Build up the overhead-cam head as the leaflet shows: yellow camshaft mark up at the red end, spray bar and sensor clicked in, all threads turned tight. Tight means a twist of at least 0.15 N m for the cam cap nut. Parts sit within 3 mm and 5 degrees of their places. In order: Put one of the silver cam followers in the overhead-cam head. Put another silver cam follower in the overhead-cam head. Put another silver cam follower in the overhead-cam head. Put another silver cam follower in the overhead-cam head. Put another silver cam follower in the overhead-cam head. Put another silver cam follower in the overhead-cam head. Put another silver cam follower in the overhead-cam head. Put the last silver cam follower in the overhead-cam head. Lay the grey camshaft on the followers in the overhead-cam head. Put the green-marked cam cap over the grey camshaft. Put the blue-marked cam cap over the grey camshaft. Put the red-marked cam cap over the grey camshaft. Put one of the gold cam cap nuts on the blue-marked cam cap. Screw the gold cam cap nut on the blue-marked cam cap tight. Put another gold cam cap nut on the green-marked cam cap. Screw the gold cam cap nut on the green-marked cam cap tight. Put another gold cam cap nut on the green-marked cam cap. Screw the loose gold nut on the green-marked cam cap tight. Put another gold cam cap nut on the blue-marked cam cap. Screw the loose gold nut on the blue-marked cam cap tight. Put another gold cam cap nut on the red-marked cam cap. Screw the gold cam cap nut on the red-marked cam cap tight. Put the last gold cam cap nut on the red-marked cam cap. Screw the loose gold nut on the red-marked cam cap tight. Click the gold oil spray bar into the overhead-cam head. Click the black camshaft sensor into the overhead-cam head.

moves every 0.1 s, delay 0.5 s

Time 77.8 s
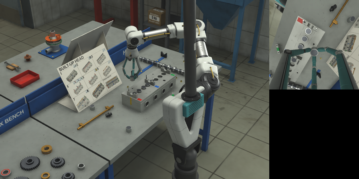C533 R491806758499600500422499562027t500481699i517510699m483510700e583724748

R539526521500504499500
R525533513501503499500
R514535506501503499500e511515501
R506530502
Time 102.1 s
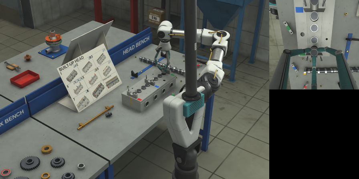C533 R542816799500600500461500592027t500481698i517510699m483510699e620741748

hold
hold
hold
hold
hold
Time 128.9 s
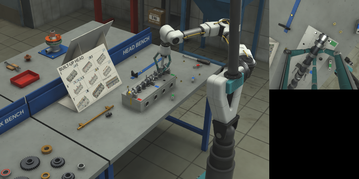C533 R537815790489599509579514440014t500483697i508507696m490507697e636744800

R499502499496500495500
R500503499496500496500t499536485m542475473
R500504499
R500504498499500498500
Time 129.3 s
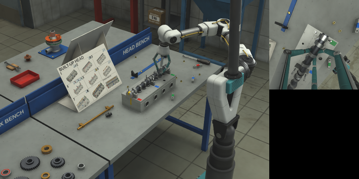C533 R537817790493600505579508440014t500483697i508507696m490507697e633744800

R500502498
hold
hold
hold
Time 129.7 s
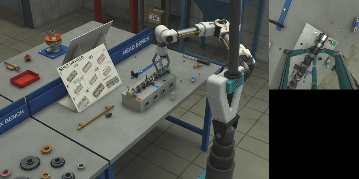C533 R537819790499600501580501440014t500483697i508507697m490507697e629744800

R501499498t500519493i480486490m523487489
Rt500500501i500500501m500500501
Rt500499500i501500500m499500500
Rt500499500i501500500m499500500
Rt500500499i501501499m499501499
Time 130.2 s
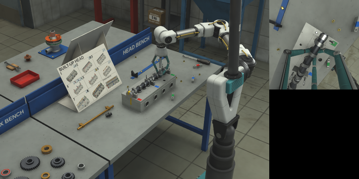C533 R537821790501600499580499439014t500483697i508506697m490507697e628746799

R500499498t500499499i502501500m499501499
Rt500491500i512506501m489506501
Rt500489501i516508502m486507502
Ri513506502m490505502
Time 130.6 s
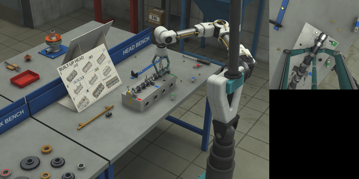C533 R537821790500600499580499439018t500480699i510507698m488507698e628746800

Rt500499501i505502501
R500494499t500503500
R500486499t500503500
R500476499t500499500i501500500m498501500e500488498
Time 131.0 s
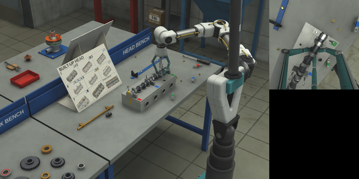C533 R537821790501600500580499440026t500476698i514509698m485510697e628746800

R500468498
R500469498
R500477497501501501500
hold
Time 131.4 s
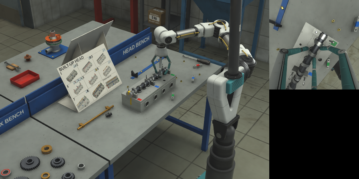C533 R537821790501600499580499440047t500470699i526515699m475515699e628746800

R501494498
hold
hold
hold
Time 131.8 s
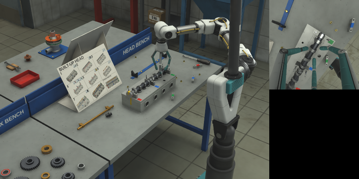C533 R537811790500600500580500440049t500469699i527515699m473516699e628741799

hold
hold
R500499499
R500500499
